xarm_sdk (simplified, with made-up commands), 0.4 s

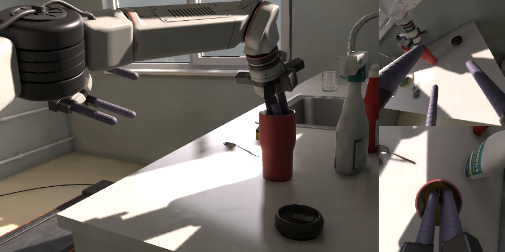R 912 -368 129, 44 -6 -90, 68 -63 38, 16. L 682 -123 204, 28 -90 -33, -92 -16 -36, 100. Camera 117 -642 350, 81 53 -26, 53 -85 -6
right.set_servo_cartesian([911.8, -367.8, 128.7, 157.3, -13.3, 52.7])
right.set_gripper_position(121)
left.set_servo_cartesian([682.3, -123.3, 204.3, -132.4, -60.7, -124.1])
left.set_gripper_position(736)

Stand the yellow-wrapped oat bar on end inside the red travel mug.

right.set_servo_cartesian([910.5, -367.4, 144.6, 157.3, -13.4, 52.7])
left.set_servo_cartesian([681.9, -123.3, 204.6, -132.3, -60.7, -124.1])
